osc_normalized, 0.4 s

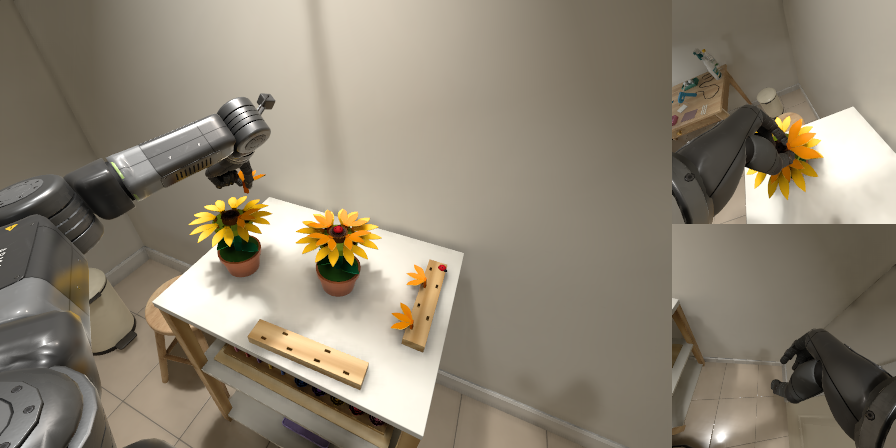R 478 -331 1096, 7 20 -98, 94 -33 0, 17, tips 15 25 125, 15 69 126, 7 44 74, -10 41 66, -21 39 59. L 508 547 1071, 33 1 -94, 13 -99 3, 2, tips 15 -33 124, 16 -57 125, 6 -44 72, -10 -40 64, -21 -39 58. Base. Head 30 39. Camera 68 43 1465, 67 38 -63, 50 -87 0

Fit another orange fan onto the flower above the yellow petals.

[-0.001, 0.002, 0.001, 0.000, 0.000, 0.000, 0.65, 0.000, 0.000, 0.000, 0.000, 0.000, 0.000, 0.000, 0.000, 0.000, 0.000, 0.000, 0.000, 0.000, 0.000, 0.000, -0.038, 0.207, -0.229, 0.006, 0.008, 0.017, 1.00, 0.000, 0.000, 0.000, 0.000, 0.000, 0.000, 0.000, 0.000, 0.000, 0.000, 0.000, 0.000, 0.000, 0.000, 0.000, 0.000, 0.000, 0.000, 0.000, 0.000]
